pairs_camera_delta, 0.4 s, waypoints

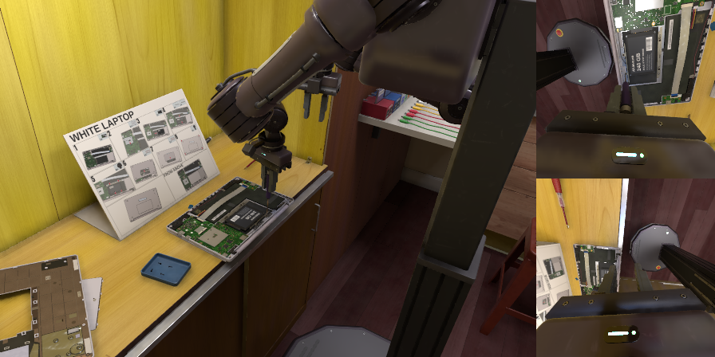R 126 -174 1133, -5 84 54, 92 25 -29, 32. L 2 19 1134, -5 84 54, -70 -41 58, 15. Base. Camera 1501, 5 -84 -54

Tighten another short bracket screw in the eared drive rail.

R: position x=+0 y=+0 z=+0 | L: position x=-1 y=+0 z=+1 rotation rx=+2.2 ry=-39.9 rz=-25.1 grip=-15 | base forward=+0 left=+0 turn_left=+0.0
